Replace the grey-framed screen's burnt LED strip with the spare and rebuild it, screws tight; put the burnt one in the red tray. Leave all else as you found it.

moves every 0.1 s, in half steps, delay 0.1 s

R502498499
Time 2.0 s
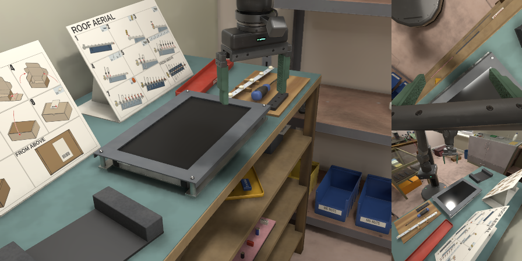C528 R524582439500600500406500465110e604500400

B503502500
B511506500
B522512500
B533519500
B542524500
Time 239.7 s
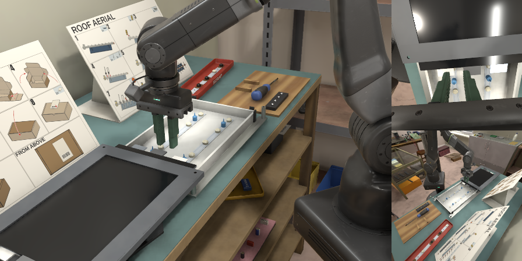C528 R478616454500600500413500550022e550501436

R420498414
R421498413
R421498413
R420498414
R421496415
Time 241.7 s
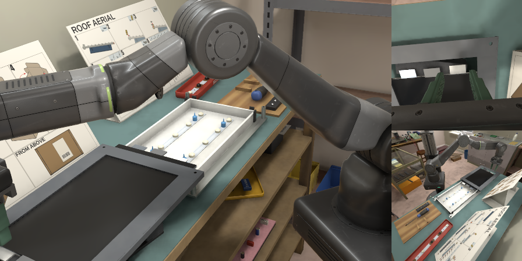C528 R413614385500600499414500550043e504541402

R501516502
R499530503
R500540504
R500542504
R501532502
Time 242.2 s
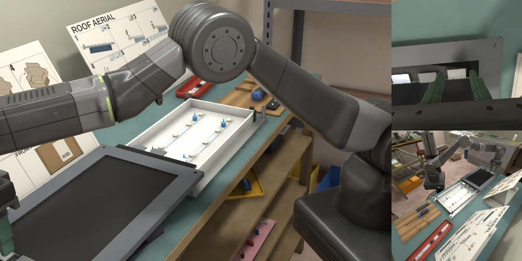C528 R413621385500600499414500550043e503543402

R503522501
hold
R501502502
R501500502500500500460
R501500502500500500460
R501500502500500500460
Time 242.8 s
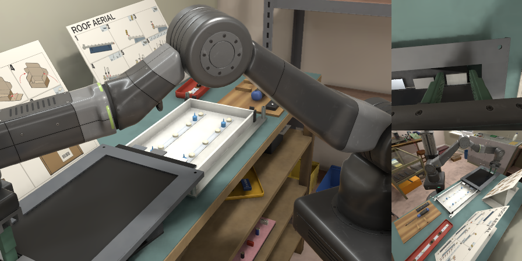C528 R413626385500600499414500550043e502544402

hold
R501500502501500502466
hold
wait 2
R503488501497500504500
R507478505494500506500
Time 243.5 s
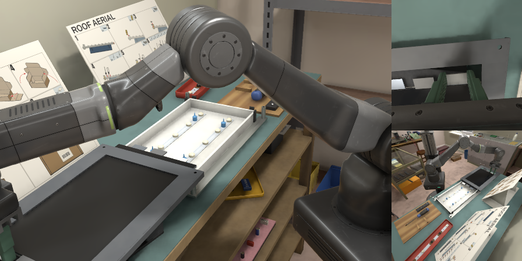C528 R413626385500600499414500550034e502544402

R518478525494500506500
R528486548
R536492563
R539494568498500501500
R541494569
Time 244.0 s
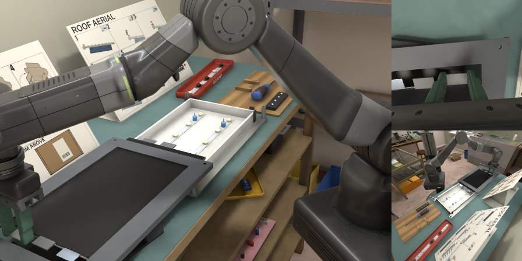C528 R418623394497600495413500550034e508534408

R541494569
R540494567
R540496567502502499500
R541496569
R541496569
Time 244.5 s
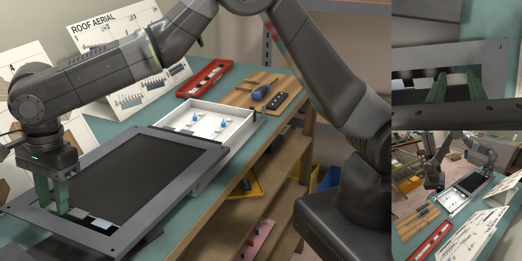C528 R430622414496600493413500550034e515523418

R541496569
R540496567
R540496567
R540494567
R539492563
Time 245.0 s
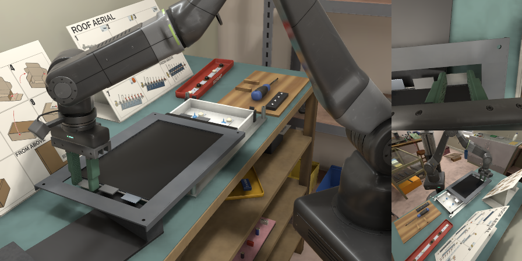C528 R440623432496600493414499550034e522517426

R535494556
R528496544
R522498533504500495500
R516498525
R516500521504500495500
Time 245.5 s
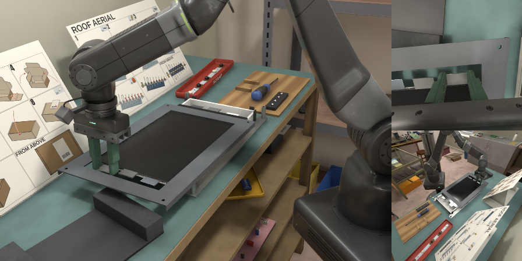C528 R448623444496600494414500550034e526513433

R515500519504500495500
R514500517506500494500
R510502515
R507506510504500498510
R505504504502500499508
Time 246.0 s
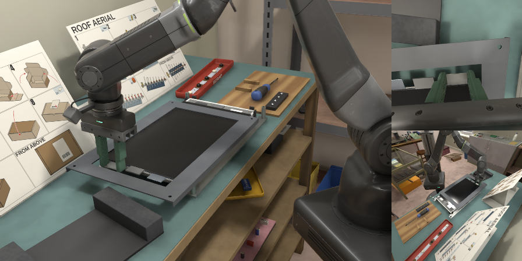C528 R450625449497600497414500551034e526513434

hold
hold
hold
hold
hold
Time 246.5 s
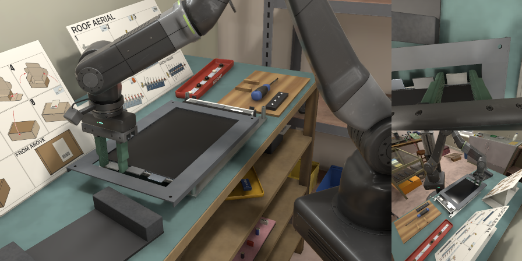C528 R450625449498600497414500551042e526513434

hold
R505480502
R513462511
R539466538
R567484566
R584492580
R588494584
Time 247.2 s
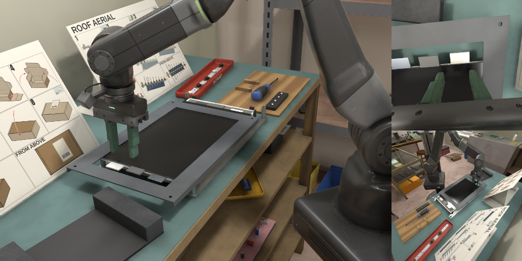C528 R458619457498600497414500551042e533509437

R589496586
R588496587
R588496587
R589496586
R589496586504500498500
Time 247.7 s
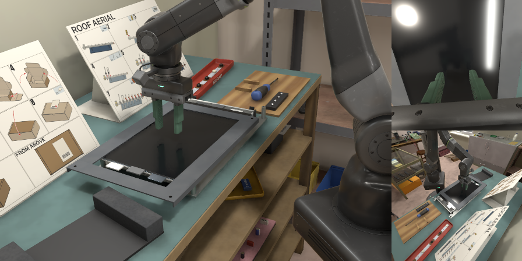C528 R482618480497600496414500551042e547503446

R587496585
R587494585
R589496586
R589496586
R587496585
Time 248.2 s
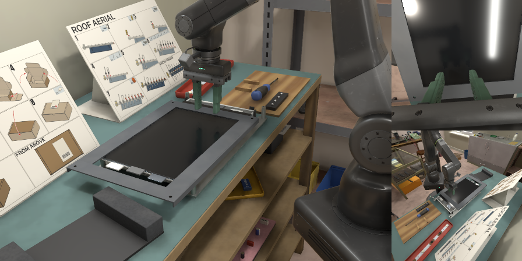C528 R505617504498600497414499551042e557500454

R576496575
R563496562
R541496542
R523498522
R509498509
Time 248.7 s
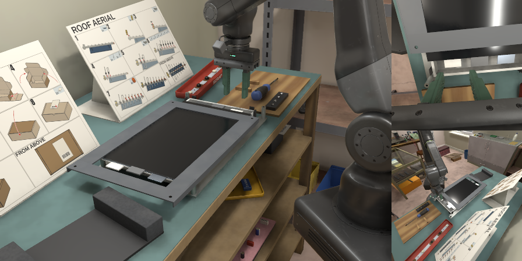C528 R524617522498600497414499551042e562501461

R504498503
hold
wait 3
R499500498
hold
R501500497
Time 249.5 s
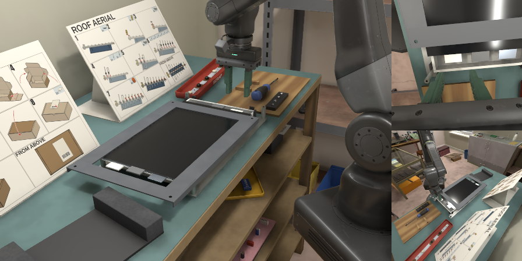C528 R525617523498600498414500551042e562501461

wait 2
R500514491
R500530484
R500540484
R499540489
R499532494
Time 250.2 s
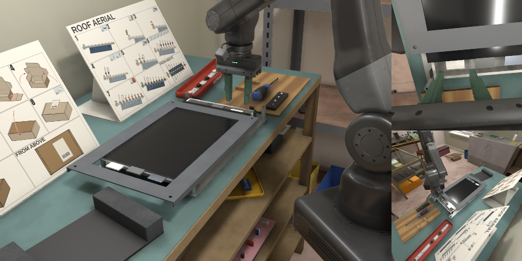C528 R524622521498600498414500551042e560502463

R501520497500498500500
hold
R502502499
R502500499500500500460
R502498499500500500460
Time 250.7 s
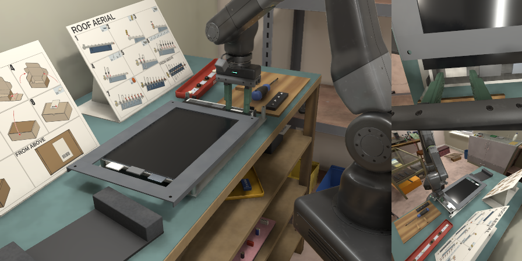C528 R524628520498600498413500550042e558503465

R502498499500500500460
R502498499502500499460
hold
hold
hold
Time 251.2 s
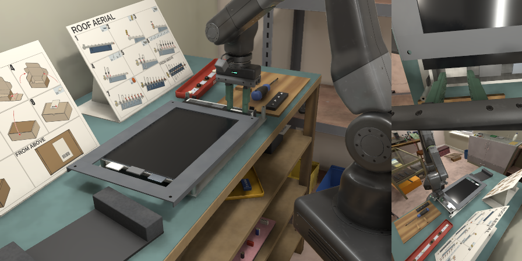C528 R524628520499600498413500550034e557503465

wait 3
R498490501502500499500
R497484504505500497500
R500484509
R506490515
R512494518
R513496520
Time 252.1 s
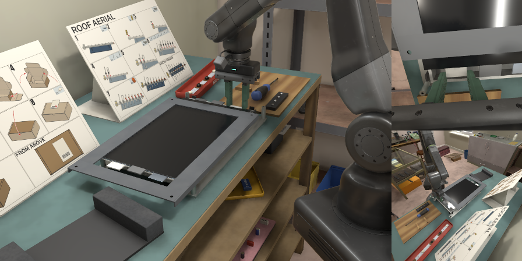C528 R524625522500600500413500549034e558503464

R513494520500502500500
R513494520
R513494516
R508496511500502500500
R505496504
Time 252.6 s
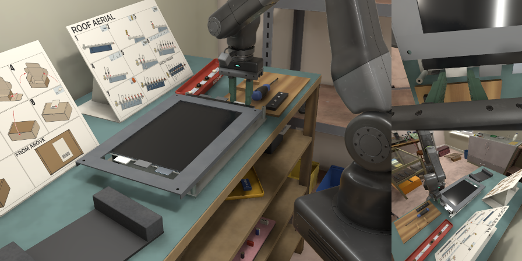C528 R527625527500600501413500550034e559503467

R503496501
hold
hold
R502500499
R502506499
R502508499
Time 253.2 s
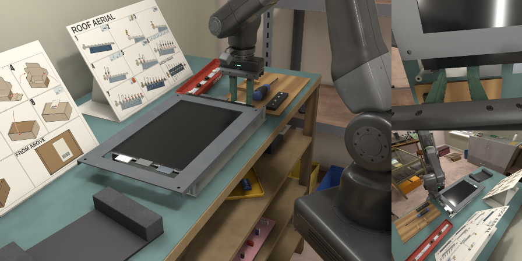C528 R528626528500600500413500550034e559504468

R502510499502502499510
R502506499502502499504
hold
hold
hold
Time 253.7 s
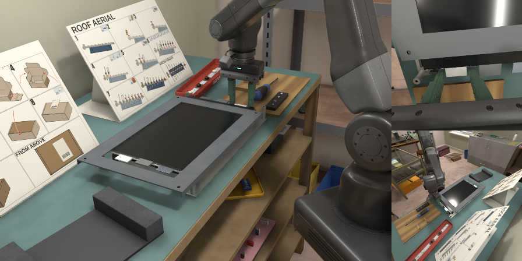C528 R528627528500600500414500550044e558504469

hold
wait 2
R501478497
R495458491
R470460469
R442476443
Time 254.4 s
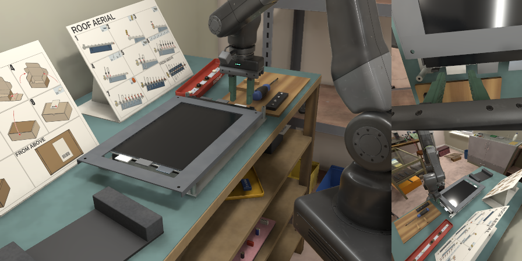C528 R527623527500600500414500550038e559503466

R424488423
R416492416498498501503
R412494413
R412494413498500501500
R412496413
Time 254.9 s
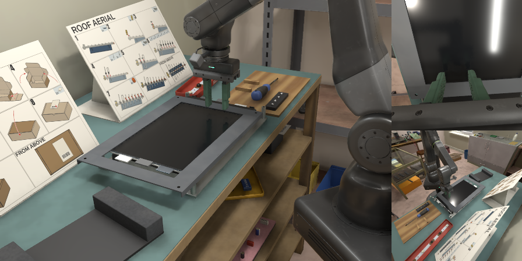C528 R507619508500600500413500550040e555501456

R412496413
R413496410
R412494411
R412494413496500502500
R412496413
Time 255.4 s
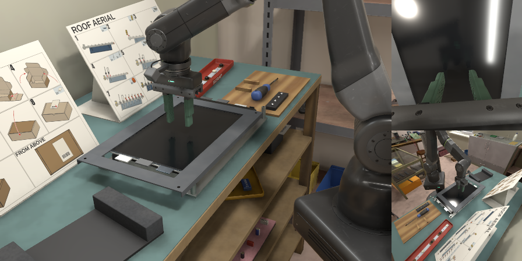C528 R486618486500600500413500550041e546503447

R412496413
R416496416
R425496424
R437496438
R460496460
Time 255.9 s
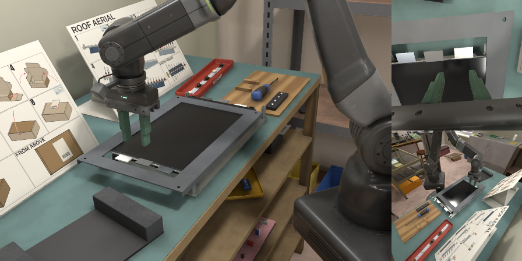C528 R462617463500600499413500550041e535508439

R479496477
R491496491
R499500498498500501500
hold
hold
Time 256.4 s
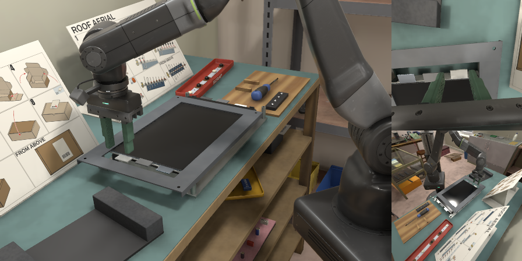C528 R454617455500600499413500550041e531510436

hold
hold
R503498501
R504498503
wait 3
R500512500
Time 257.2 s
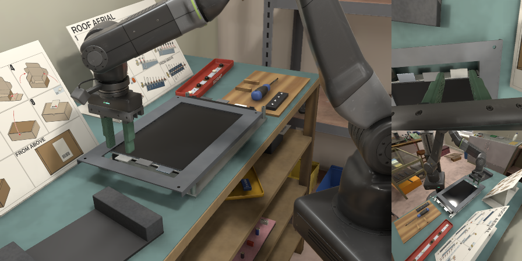C528 R454617455500600498413500550041e531510436

R499526503
R500534504501502502500
R500532504
R501524502
R501514502
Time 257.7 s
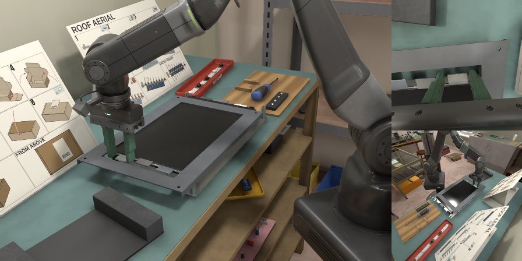C528 R454624456499600499414500551041e528512437

R501506502
hold
hold
R502498499500500500460
hold
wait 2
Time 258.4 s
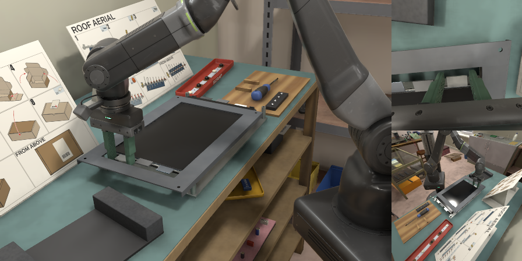C528 R453626456499600499414500551041e527513437

hold
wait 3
R502490499496500502500
R502484499
R504486498496500502500
R505494497
